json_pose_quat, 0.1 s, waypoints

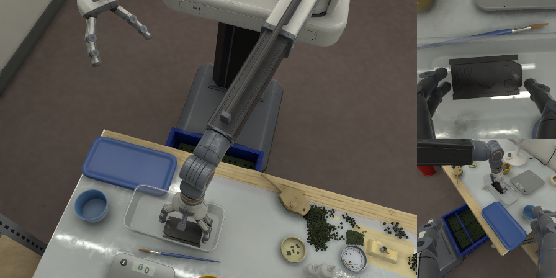R 491 -259 357, 44 60 -67, 84 -53 8, 126, tips 0 -75 146, 12 74 147, -12 74 147. L 782 -8 30, 29 -3 -96, -9 -100 1, 110, tips 0 65 146, 12 -63 146, -12 -61 147. Camera 1039 67 1039, -47 -7 -88, -27 96 6
{"right": {"position": [0.491, -0.259, 0.357], "rotation": [0.163, -0.792, -0.454, -0.374], "gripper": 0.126, "thumb": [0.000, -0.075, 0.146], "index": [0.012, 0.074, 0.147], "middle": [-0.012, 0.074, 0.147]}, "left": {"position": [0.782, -0.008, 0.030], "rotation": [0.011, 0.988, -0.045, 0.145], "gripper": 0.110, "thumb": [0.000, 0.065, 0.146], "index": [0.012, -0.063, 0.146], "middle": [-0.012, -0.061, 0.147]}}

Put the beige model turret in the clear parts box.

{"right": {"position": [0.491, -0.258, 0.357], "rotation": [0.162, -0.792, -0.454, -0.374]}, "left": {"position": [0.782, -0.008, 0.060], "rotation": [0.012, 0.988, -0.042, 0.147], "index": [0.012, -0.064, 0.147], "middle": [-0.012, -0.063, 0.147]}}
